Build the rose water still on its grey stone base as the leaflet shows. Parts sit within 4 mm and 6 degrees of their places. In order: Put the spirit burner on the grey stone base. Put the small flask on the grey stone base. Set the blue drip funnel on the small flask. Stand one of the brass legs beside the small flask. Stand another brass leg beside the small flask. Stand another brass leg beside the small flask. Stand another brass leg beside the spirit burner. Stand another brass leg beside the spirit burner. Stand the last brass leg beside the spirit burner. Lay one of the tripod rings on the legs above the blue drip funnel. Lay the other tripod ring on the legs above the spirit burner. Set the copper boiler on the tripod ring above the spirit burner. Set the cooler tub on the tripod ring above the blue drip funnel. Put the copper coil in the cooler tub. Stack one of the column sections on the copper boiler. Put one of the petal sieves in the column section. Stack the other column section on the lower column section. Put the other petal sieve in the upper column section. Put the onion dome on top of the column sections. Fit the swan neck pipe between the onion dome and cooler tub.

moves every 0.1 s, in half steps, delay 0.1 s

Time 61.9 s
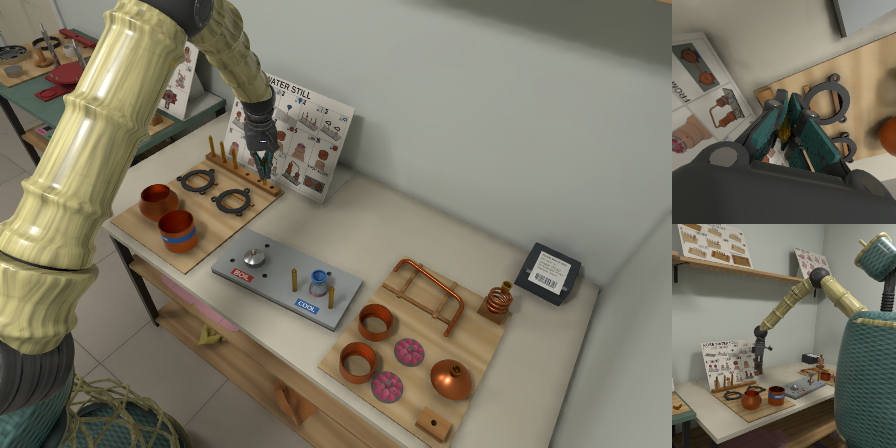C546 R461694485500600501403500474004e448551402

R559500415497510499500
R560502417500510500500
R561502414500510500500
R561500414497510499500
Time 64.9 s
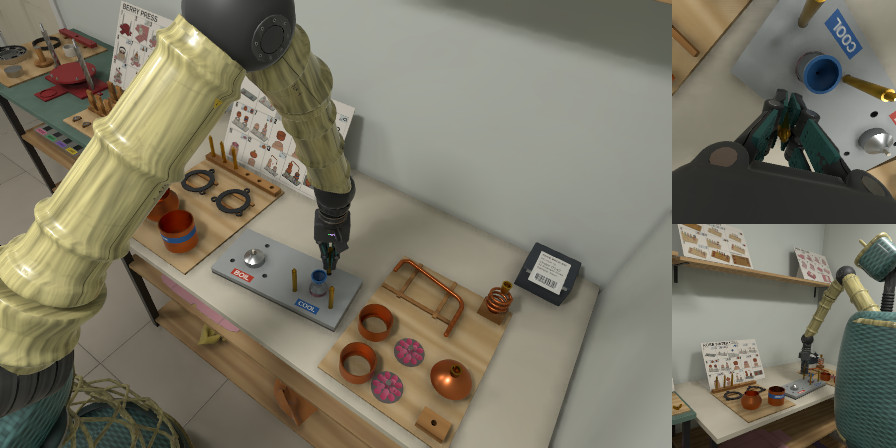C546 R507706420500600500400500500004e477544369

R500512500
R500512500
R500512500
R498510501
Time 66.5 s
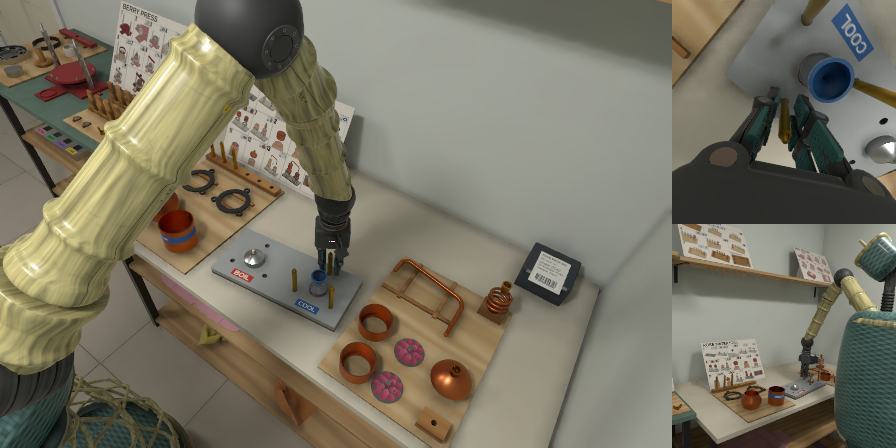C546 R507711420500600500400500500021e479547372

R500480500
R500458500
R498430501e483458457
R496410502500498500503
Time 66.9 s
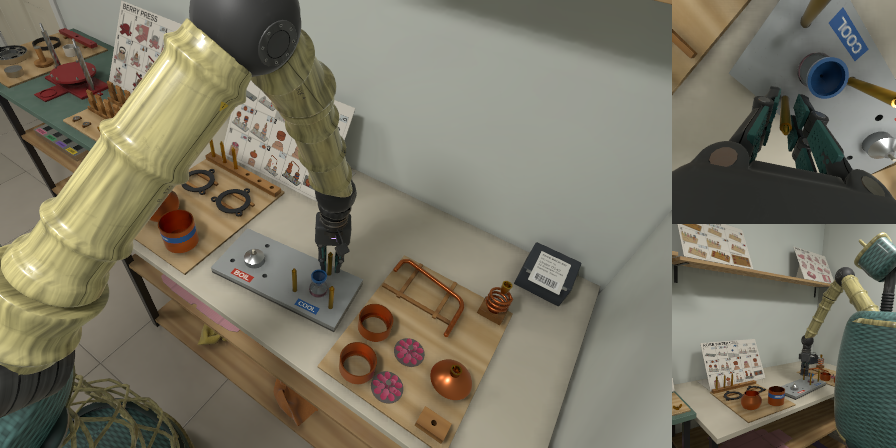C546 R507704420500600500400500500021e477542366

R488404516
R474412535500496500505
R454444559498494501500
R440476578498492501504
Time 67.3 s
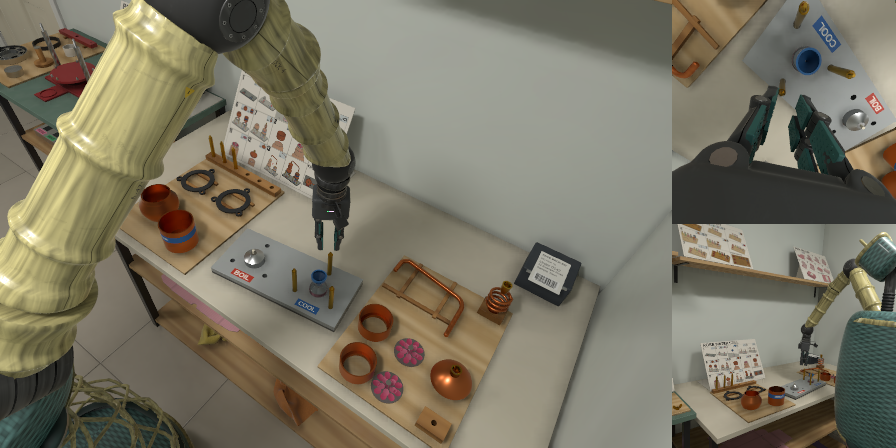C546 R501684427500600501400500497026e468533361

R435494587500492500500
R435500585500492500504
R433500586500490500500
R433502586501490502504
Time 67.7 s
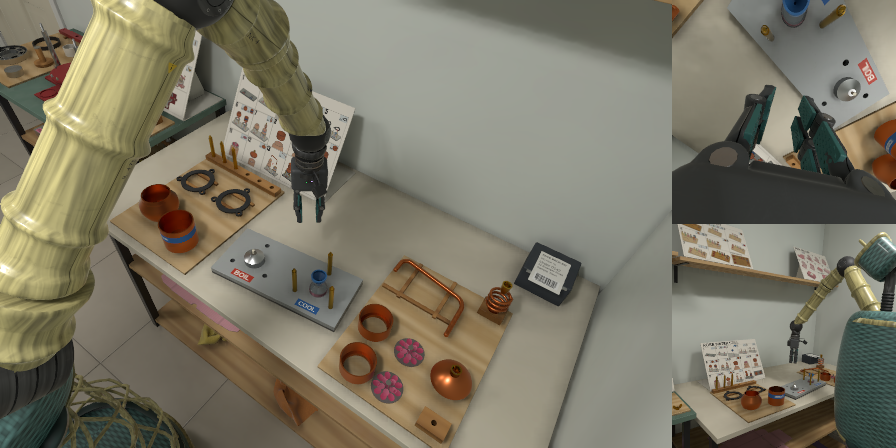C546 R489683444501600500400501491034e460534374

R434502588501492502500
R435502585502492499503
R433502586502492499500
R433502586501492502504
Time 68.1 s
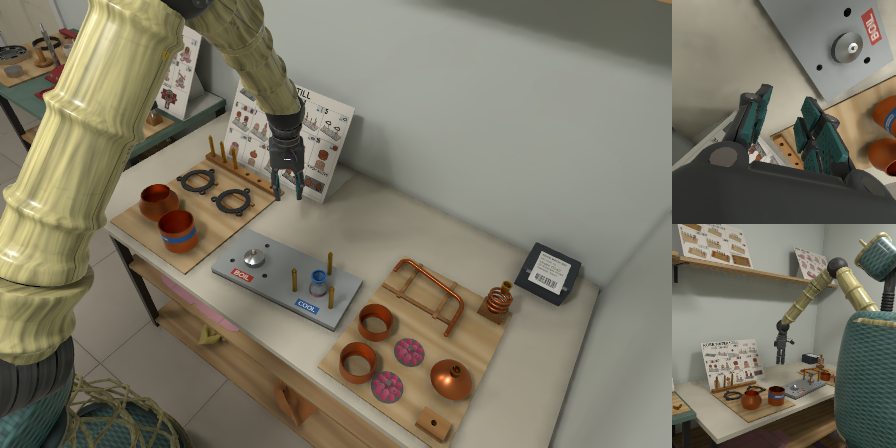C546 R474684463501600500401501485042e452538387

R437502584501492502500
R437502584503490501504
R434500583502490499500
R432500584500492500504
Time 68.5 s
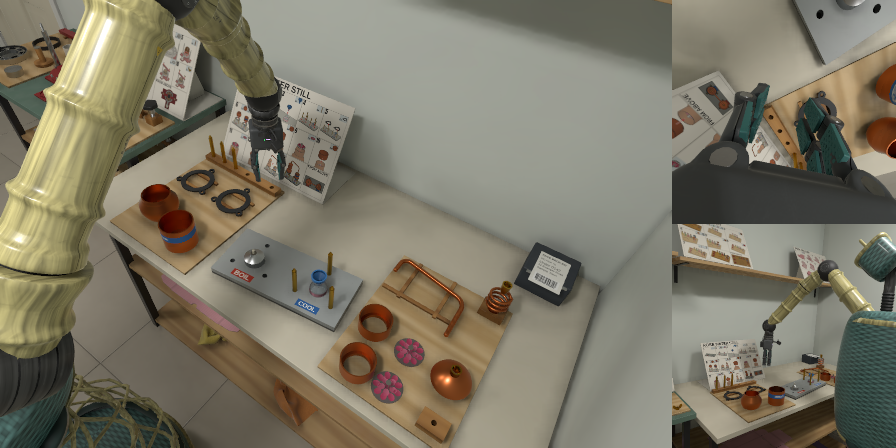C546 R460684482500600500402500478050e444544399

R433502586501492502500
R437502584503492501503
R437502584502492499500
R435500585502492499504
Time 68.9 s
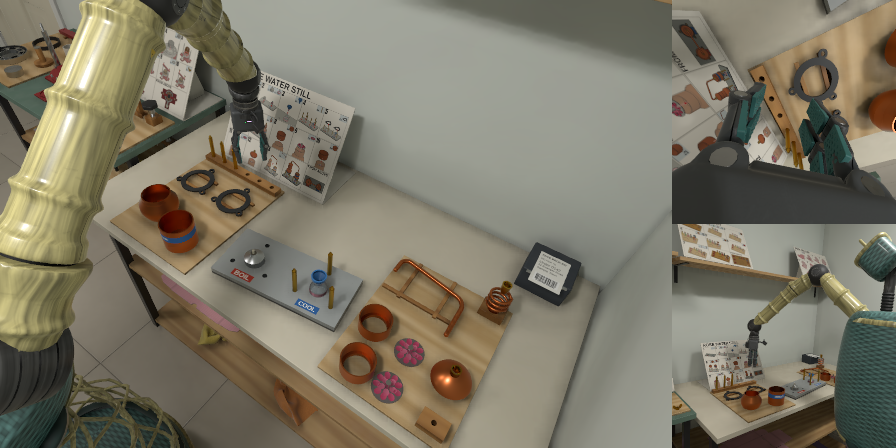C546 R446684501500600500404500472057e435553410

R438502582502492499500
R446506572501492502500
R460516553501494502500
R472526536502496499500
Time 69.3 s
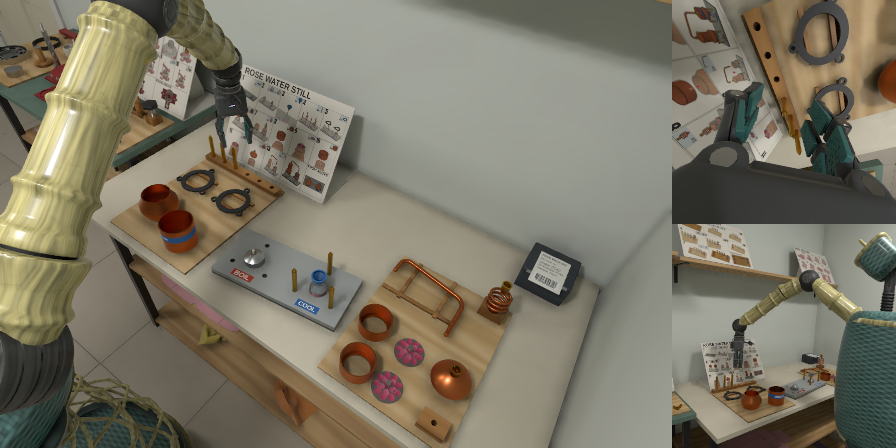C546 R433685518500600499406500466061e429562420

R486526517502498499500
R493520505
R500510500
R502502499
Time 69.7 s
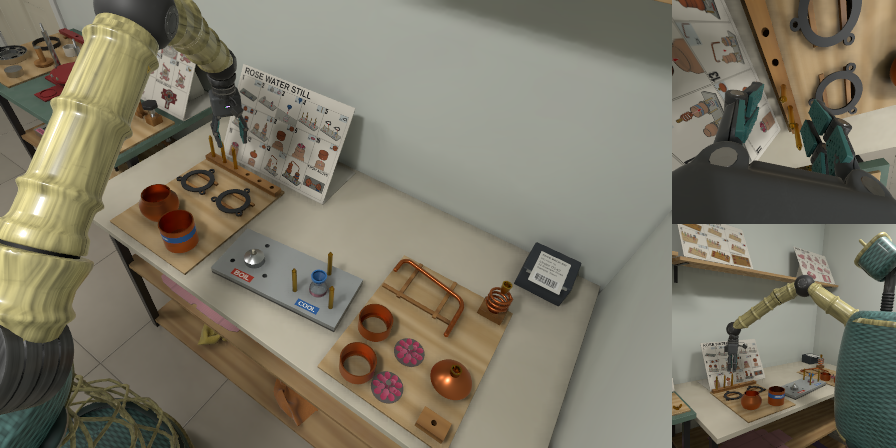C546 R430691521500600500406500465061e427566422

hold
hold
R500500500
hold
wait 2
